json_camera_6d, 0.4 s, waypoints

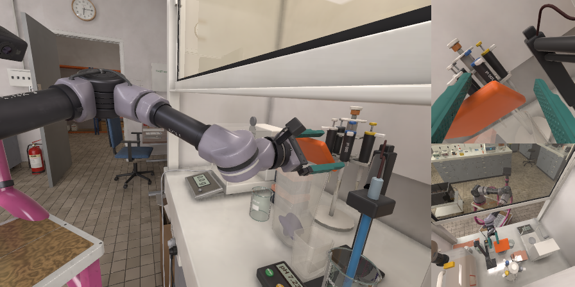R 269 13 464, 94 -4 34, 22 84 -50, 80. Camera 404, 6 -97 -24
{"arm": {"position": [0.269, 0.013, 0.464], "rotation": [0.264, -0.548, -0.794, 0.219, 0.836, -0.504], "gripper": 0.080}}

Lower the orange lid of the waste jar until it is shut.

{"arm": {"position": [0.206, 0.080, 0.460], "rotation": [0.415, -0.552, -0.723, 0.084, 0.814, -0.574], "gripper": 0.080}}
